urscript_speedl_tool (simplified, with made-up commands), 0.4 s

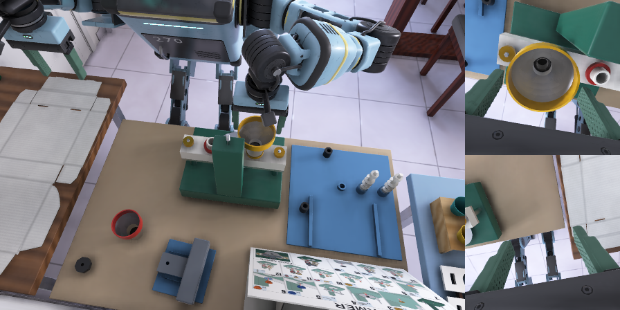R -373 466 488, 1 100 -1, -99 1 15, 73. L 55 582 422, -1 100 -1, -99 -1 13, 92. Base. Camera 871, -1 86 51, 100 1 0

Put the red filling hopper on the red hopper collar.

right: speedl(in_tool([0.000, 0.000, 0.000, 0.00, 0.00, 0.00]), a=5)
right: rq_move(86)
left: speedl(in_tool([-0.001, 0.001, -0.005, 0.00, 0.00, 0.00]), a=5)
left: rq_move(14)
set_base([0.000, 0.000, 0.000])
